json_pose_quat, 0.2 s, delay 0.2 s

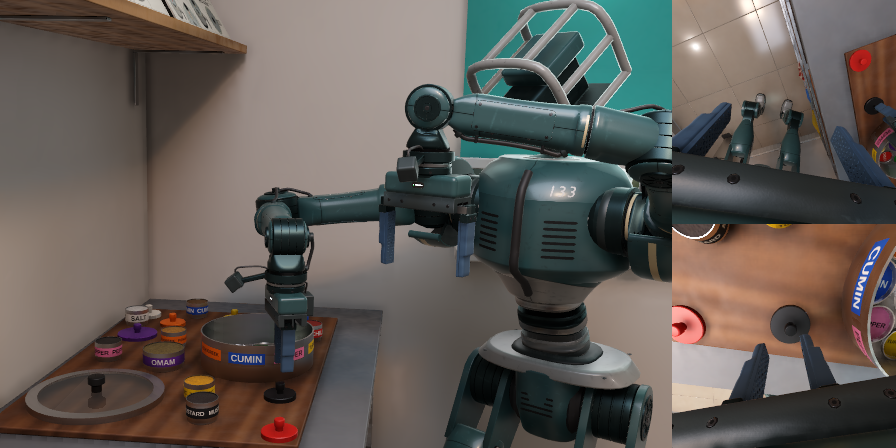R 437 -272 941, 1 -1 -100, -57 -82 0, 36. L 460 4 1154, 0 0 -100, 0 -100 0, 110. Base. Camera 1338 535 1361, -78 -61 -15, -62 79 3
{"right": {"position": [0.437, -0.272, 0.941], "rotation": [0.002, 0.954, -0.301, 0.004], "gripper": 0.036}, "left": {"position": [0.460, 0.004, 1.154], "rotation": [0.000, 1.000, 0.001, 0.000], "gripper": 0.110}, "base": [0.000, 0.000, 0.000]}

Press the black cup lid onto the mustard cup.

{"right": {"position": [0.437, -0.279, 0.913], "rotation": [0.001, 0.953, -0.302, 0.005]}}
